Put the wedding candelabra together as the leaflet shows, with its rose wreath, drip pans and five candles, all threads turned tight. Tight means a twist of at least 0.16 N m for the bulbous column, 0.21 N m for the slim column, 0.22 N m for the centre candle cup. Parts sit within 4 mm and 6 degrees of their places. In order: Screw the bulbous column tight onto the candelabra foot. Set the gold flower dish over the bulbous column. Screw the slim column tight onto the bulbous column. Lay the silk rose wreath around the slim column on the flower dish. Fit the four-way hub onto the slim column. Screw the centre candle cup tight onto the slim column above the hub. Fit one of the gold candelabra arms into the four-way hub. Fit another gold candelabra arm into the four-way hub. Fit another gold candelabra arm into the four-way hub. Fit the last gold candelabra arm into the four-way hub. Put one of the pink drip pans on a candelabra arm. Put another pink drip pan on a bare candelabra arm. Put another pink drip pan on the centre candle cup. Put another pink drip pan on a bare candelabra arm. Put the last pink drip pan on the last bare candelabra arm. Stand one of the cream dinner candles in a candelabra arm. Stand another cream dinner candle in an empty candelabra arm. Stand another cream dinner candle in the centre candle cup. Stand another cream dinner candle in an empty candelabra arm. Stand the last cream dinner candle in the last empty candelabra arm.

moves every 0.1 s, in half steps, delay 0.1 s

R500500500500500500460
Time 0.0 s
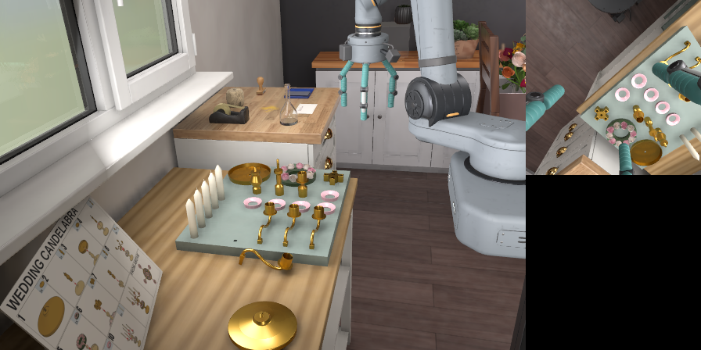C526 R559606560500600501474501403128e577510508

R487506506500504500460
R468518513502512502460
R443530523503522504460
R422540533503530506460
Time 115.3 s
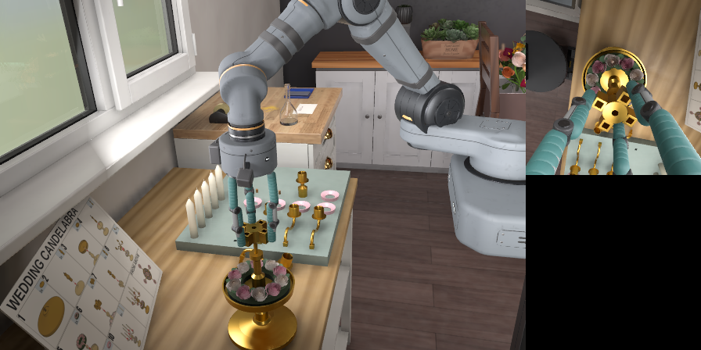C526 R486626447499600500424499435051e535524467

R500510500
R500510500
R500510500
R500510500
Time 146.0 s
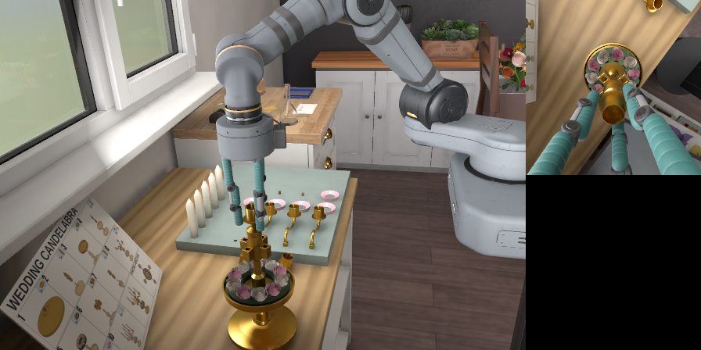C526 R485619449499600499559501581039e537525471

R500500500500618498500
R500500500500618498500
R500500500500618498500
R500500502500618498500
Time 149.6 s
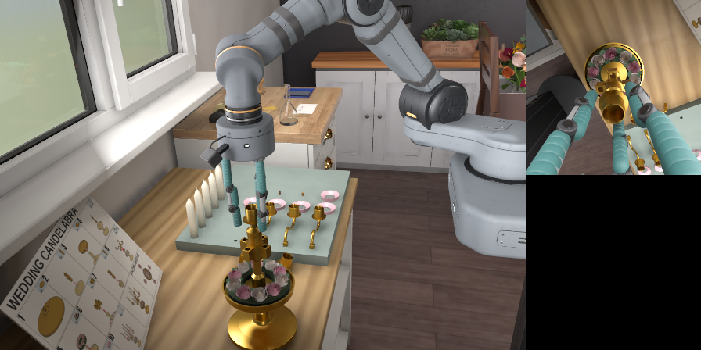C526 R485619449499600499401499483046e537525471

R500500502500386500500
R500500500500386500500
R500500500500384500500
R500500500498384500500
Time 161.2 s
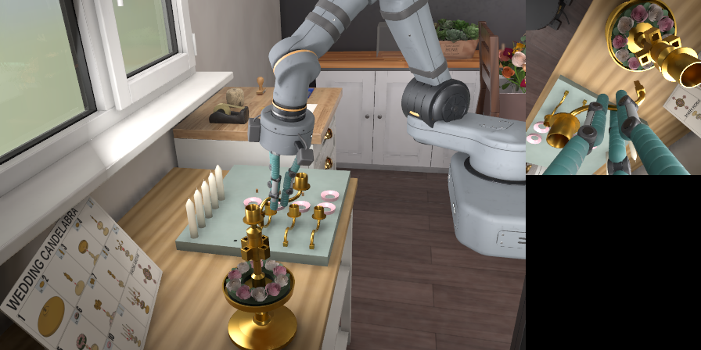C526 R497620467485598514459507409014e554515477

R492508477
R492510487500498500500
R497504496
hold
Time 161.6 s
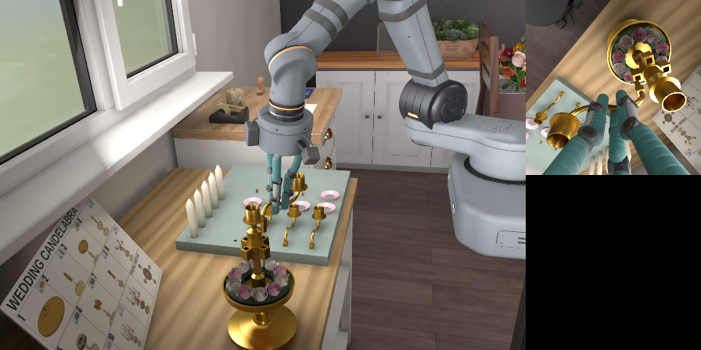C526 R497619461487598512470508405014e552516475

hold
hold
R498502498500500498500
R497502496499500496500
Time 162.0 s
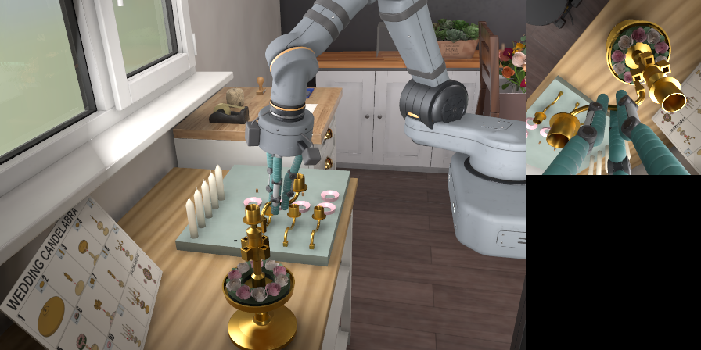C526 R497619461486598512470507405014e552516475

R497504496
R497504496498500498500
R499506496
R500508500
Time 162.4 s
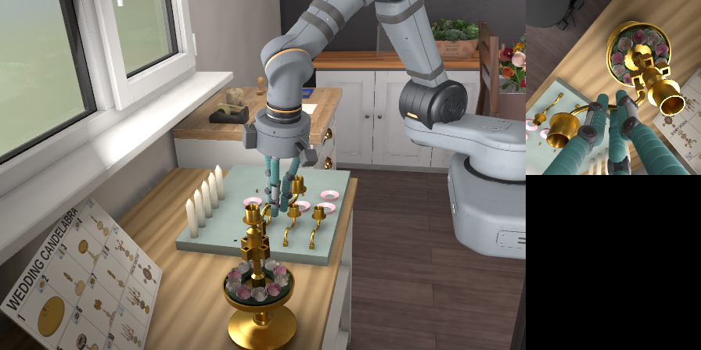C526 R497620461488599511470507405014e550516474

R500510500
R500510500
R502510500
R500510500
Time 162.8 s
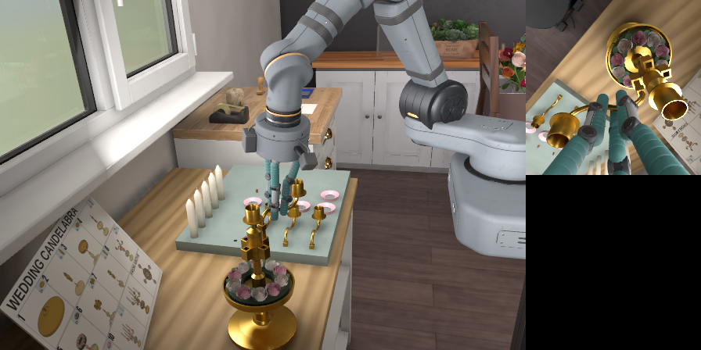C526 R496622461489599511470507405014e549517474

R500510500
R500510500
R500510500
R500510500
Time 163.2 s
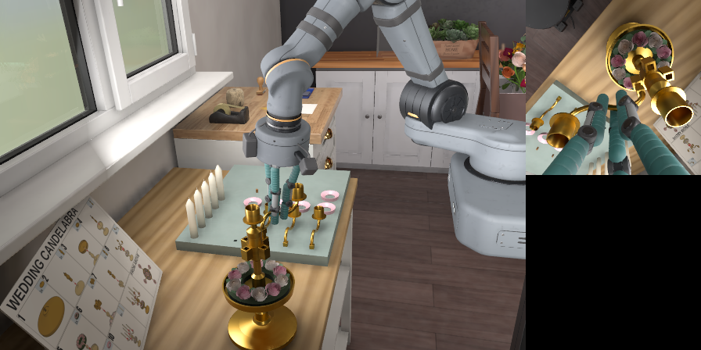C526 R496625461488599511470507405014e548518473

R502510500
R502510500
R500506500
R500500500
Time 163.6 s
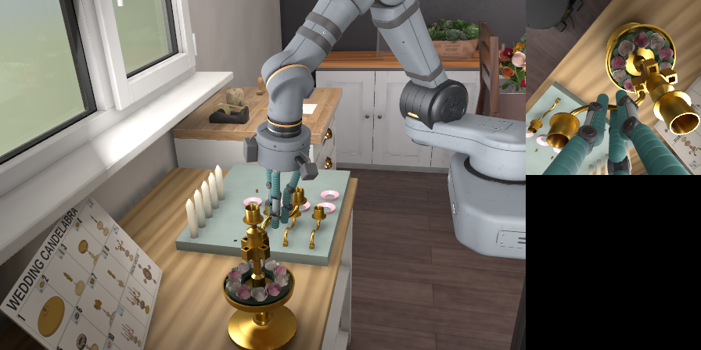C526 R497627461488599511470507405014e547518473

hold
hold
hold
hold
hold
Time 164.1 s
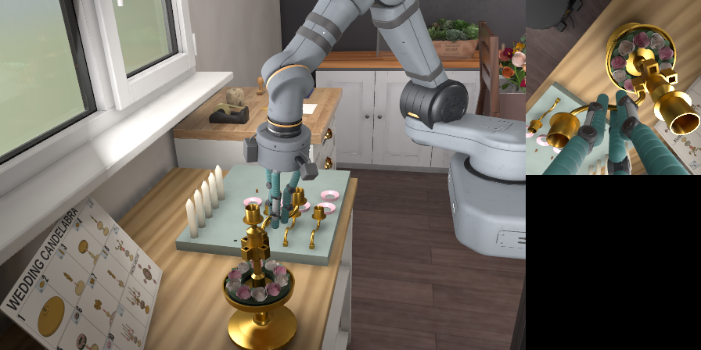C526 R497627461488599511470507405014e547518473

R500500500500500500515
hold
hold
hold
R500498500
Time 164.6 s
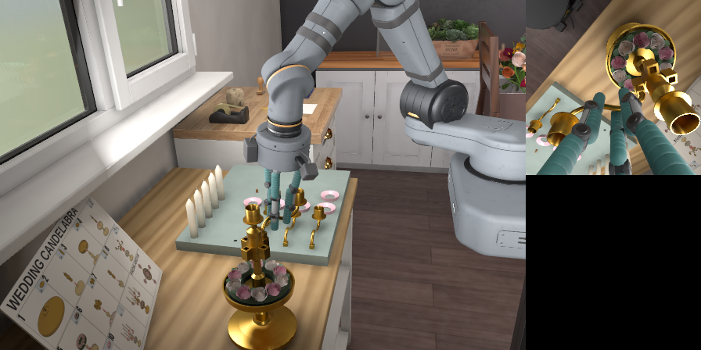C526 R497627461488599511470507405028e547518473

R502482498
R504462497
R502444502500498498500
R500438510500496498500
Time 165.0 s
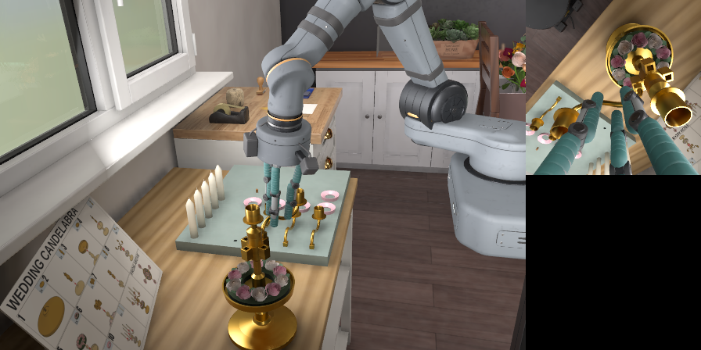C526 R497623460488599510470507405029e550517474

R486474541499490496500
R474524577499482494500
R467554596497478492500
R467558600495476495500
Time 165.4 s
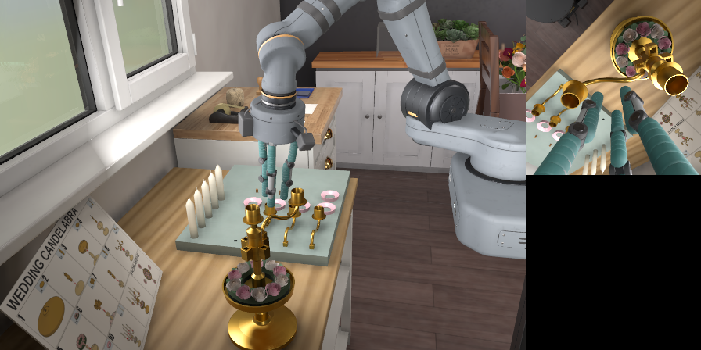C526 R494618469490599509478507403029e550516479

R477558599495476497500
R491558599497476496500
R506558600495476495500
R516558599495476497500
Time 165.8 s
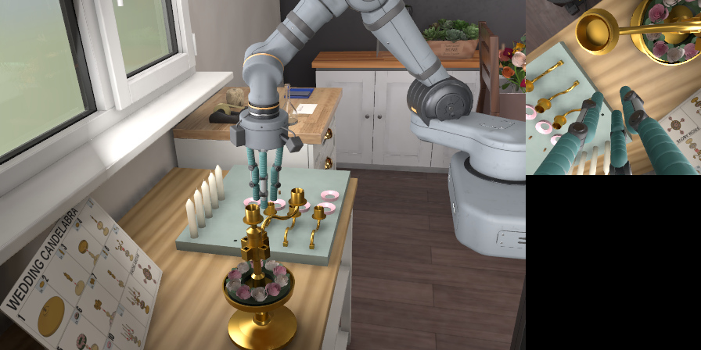C526 R490631491494600505496504400029e542523490

R531556596495476497500
R543554592495476497500
R547556590495478497500
R548560584495478497500
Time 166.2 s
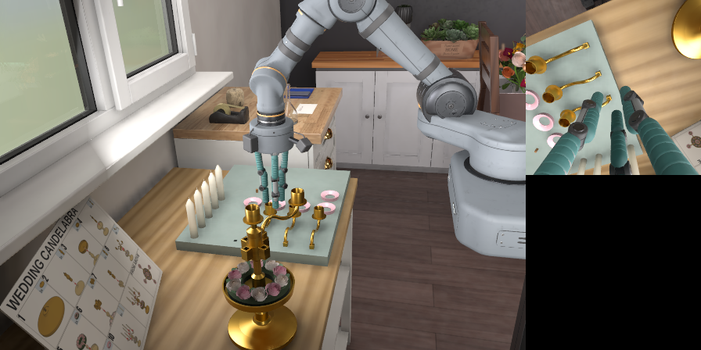C526 R496643512497600500515500401029e540529505

R534568561496484499500
R519574531498492500500
R506562511
R500544502
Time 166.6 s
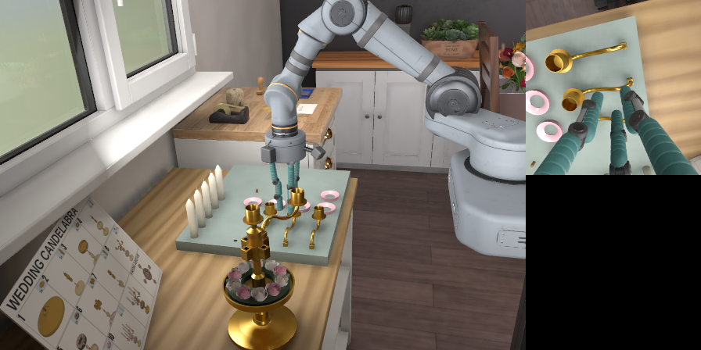C526 R504658525499600496526497404029e538538517

R500522500
R500508498
R500500498
hold
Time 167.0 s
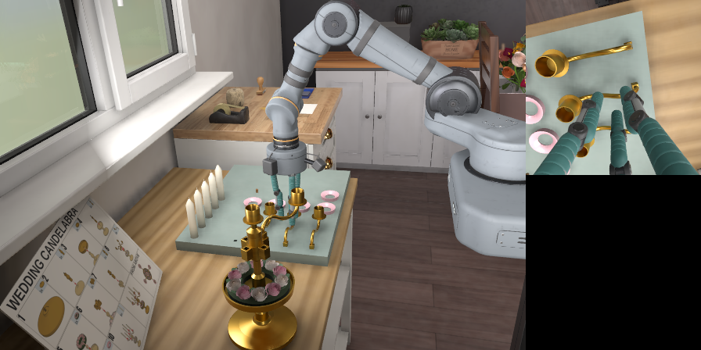C526 R504665526499600497526497404029e535542518

R500500500
R500512502
R500526502
R500534502
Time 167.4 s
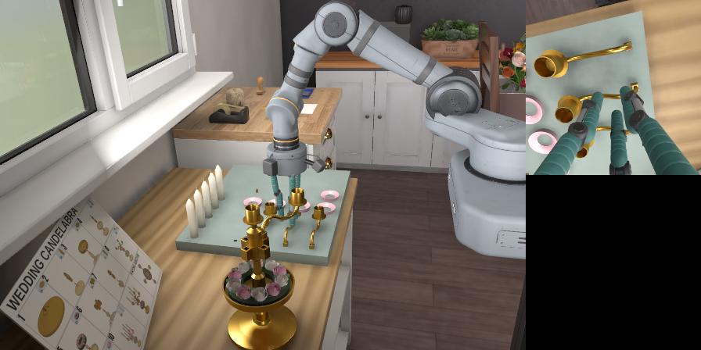C526 R504666526499600497527497404029e535542518

R498534500e495530505
R500530500e495528505
R502524500
R500516500
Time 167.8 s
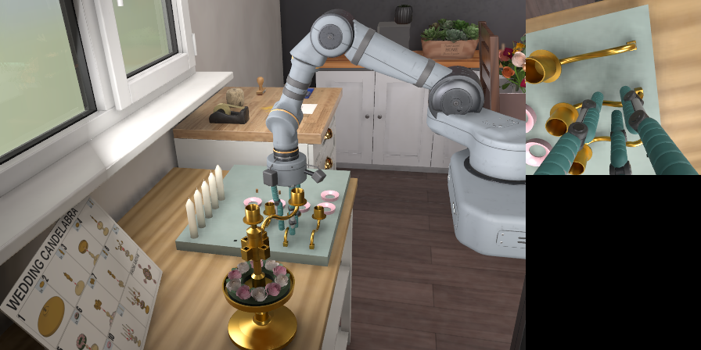C526 R504673526499600497527497404029e533548519

hold
hold
hold
R500500500500500500478
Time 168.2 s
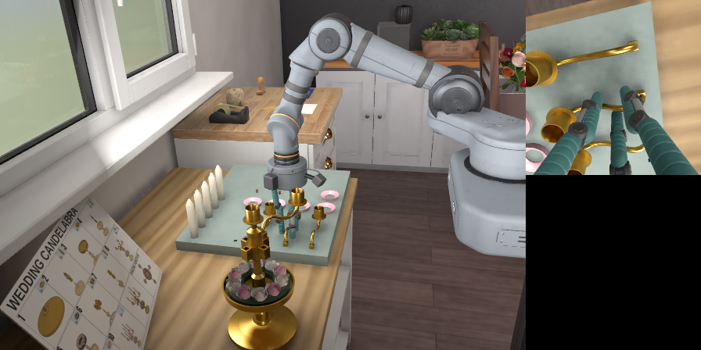C526 R504675526499600497526497404029e532550519

R500500500
hold
hold
hold
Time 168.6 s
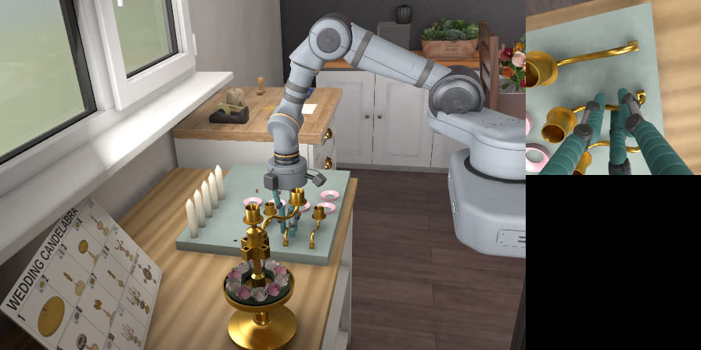C526 R504675526499600497526497404017e532550519

hold
R500498500
R500482500
R500460498500498500500
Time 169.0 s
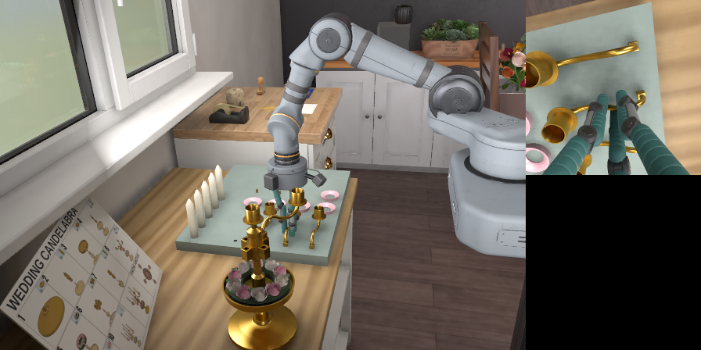C526 R504675526499600497526497404014e532550519

R491446483500492500500
R480442463500482500500
R469438442502470500500
R462432425502462500500
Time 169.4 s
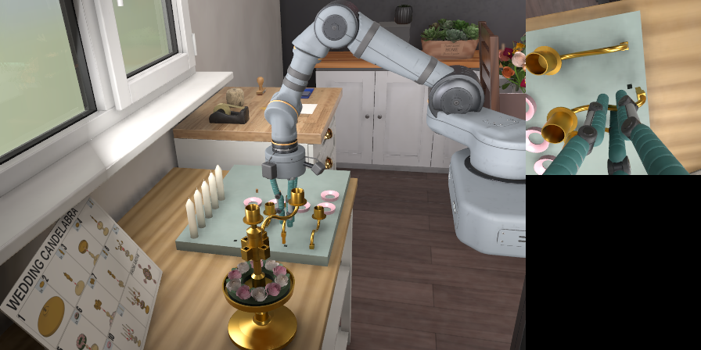C526 R502664522499600497533498406013e535542515

R459428417502460500500
R456428416502458500500
R457430418500458500500
R455428418500458500500
